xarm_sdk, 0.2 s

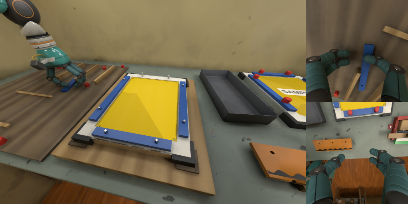R 334 -428 203, 0 0 -100, 1 -100 0, 60, tips 0 -39 145, 12 38 146, -12 38 146. L 477 411 17, 2 -7 -100, -27 96 -7, 30, tips 0 24 129, 12 -23 130, -12 -23 130. Base. Head 12 41. Camera 191 17 247, 74 15 -66, 20 -98 0
right.set_servo_cartesian([334.3, -428.1, 202.9, 179.9, 0.2, 0.3])
right.set_gripper_position(401)
right.move_thumb(0.0, -38.6, 145.2)
right.move_index(11.5, 38.0, 146.5)
right.move_middle(-11.5, 38.1, 146.4)
left.set_servo_cartesian([477.3, 411.4, 17.4, -175.8, 0.3, -164.4])
left.set_gripper_position(200)
left.move_thumb(0.0, 23.5, 129.3)
left.move_index(11.5, -23.3, 130.4)
left.move_middle(-11.5, -23.2, 130.4)
base.move(0.0, 0.0, 0.0)
head.move(11.5, 41.4)

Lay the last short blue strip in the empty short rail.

right.set_servo_cartesian([334.4, -427.9, 203.2, 179.8, 0.1, 0.3])
right.set_gripper_position(403)
right.move_thumb(0.0, -38.9, 145.2)
right.move_index(11.5, 37.9, 146.8)
right.move_middle(-11.5, 38.0, 146.7)
left.set_servo_cartesian([464.5, 408.7, 15.4, -175.6, 0.0, -164.3])
left.set_gripper_position(210)
left.move_thumb(0.0, 25.4, 131.0)
left.move_index(11.5, -23.3, 130.3)
left.move_middle(-11.5, -23.5, 130.5)
base.move(0.1, 0.1, 0.0)
head.move(11.5, 41.3)
